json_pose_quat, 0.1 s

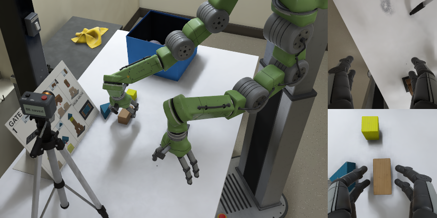R 532 -216 47, -22 -30 -93, -80 59 0, 63, tips 18 -41 147, 18 38 147, -18 37 147, -18 -39 147. L 479 313 250, 0 0 -100, 54 -84 0, 126, tips 18 74 147, 18 -74 147, -18 -74 147, -18 74 147. Base. Camera 786 1124 1297, -23 -70 -67, -95 30 1
{"right": {"position": [0.532, -0.216, 0.047], "rotation": [0.171, 0.442, -0.876, 0.086], "gripper": 0.063, "thumb": [0.018, -0.041, 0.147], "index": [0.018, 0.038, 0.147], "middle": [-0.018, 0.037, 0.147], "ring": [-0.018, -0.039, 0.147]}, "left": {"position": [0.479, 0.313, 0.250], "rotation": [0.002, 0.960, 0.279, 0.001], "gripper": 0.126, "thumb": [0.018, 0.074, 0.147], "index": [0.018, -0.074, 0.147], "middle": [-0.018, -0.074, 0.147], "ring": [-0.018, 0.074, 0.147]}, "base": [0.000, 0.000, 0.000]}

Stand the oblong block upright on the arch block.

{"right": {"position": [0.532, -0.215, 0.034], "rotation": [0.169, 0.442, -0.877, 0.087], "gripper": 0.054, "thumb": [0.018, -0.036, 0.147], "index": [0.018, 0.033, 0.147], "middle": [-0.018, 0.032, 0.147], "ring": [-0.018, -0.034, 0.147]}}
